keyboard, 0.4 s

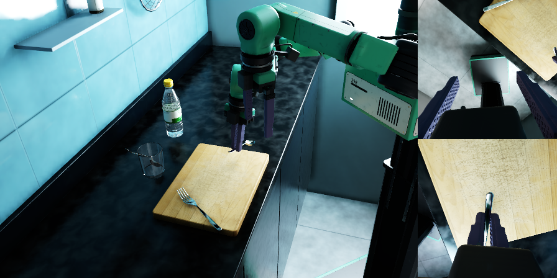R 33 710 1024, -10 99 -1, -76 -7 64, 7. L 78 497 806, 0 100 0, -41 0 91, 80. Camera 813, -4 55 83, 100 7 0

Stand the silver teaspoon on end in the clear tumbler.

R> a75 r52 w6 k15 e3 j17 x7
